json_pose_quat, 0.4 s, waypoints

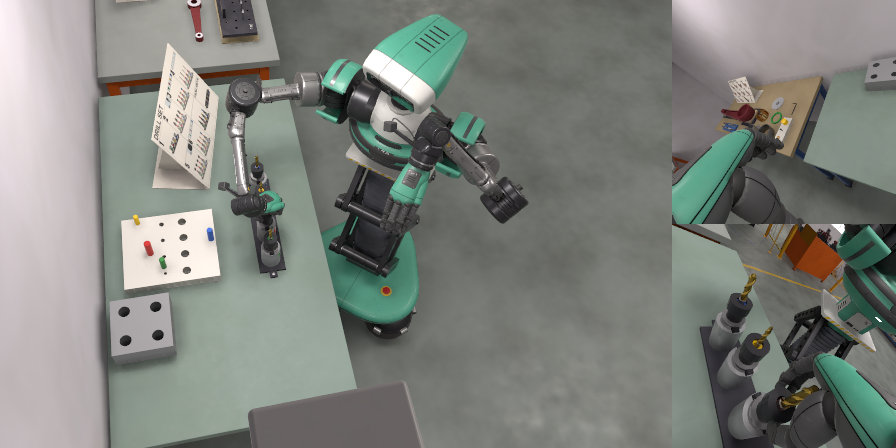R 401 -244 140, -1 -1 -100, -99 16 1, 35, tips 15 21 124, 24 71 126, 6 70 125, -10 43 56, -22 42 51. L 437 154 539, 0 0 -100, -100 0 0, 96, tips 15 12 123, 21 -106 124, 4 -106 125, -13 -107 122, -28 -104 102. Base. Camera 1299 336 1834, -49 -19 -85, -47 88 8
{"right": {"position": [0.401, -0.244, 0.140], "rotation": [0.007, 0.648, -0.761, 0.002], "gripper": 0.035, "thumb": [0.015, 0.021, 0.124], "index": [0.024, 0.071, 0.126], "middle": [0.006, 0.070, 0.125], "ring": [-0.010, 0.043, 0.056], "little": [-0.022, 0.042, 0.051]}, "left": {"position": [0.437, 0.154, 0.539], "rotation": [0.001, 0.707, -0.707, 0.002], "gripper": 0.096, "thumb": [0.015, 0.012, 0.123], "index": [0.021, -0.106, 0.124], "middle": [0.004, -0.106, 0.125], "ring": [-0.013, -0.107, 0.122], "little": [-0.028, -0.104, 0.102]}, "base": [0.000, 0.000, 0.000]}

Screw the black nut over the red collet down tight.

{"right": {"position": [0.403, -0.246, 0.139], "rotation": [0.000, 0.253, -0.967, 0.001], "gripper": 0.020, "thumb": [0.018, 0.034, 0.121], "index": [0.023, 0.062, 0.124], "middle": [0.006, 0.065, 0.124], "ring": [-0.011, 0.044, 0.055], "little": [-0.021, 0.042, 0.051]}, "left": {"position": [0.438, 0.154, 0.539], "rotation": [0.000, 0.707, -0.707, 0.001]}}
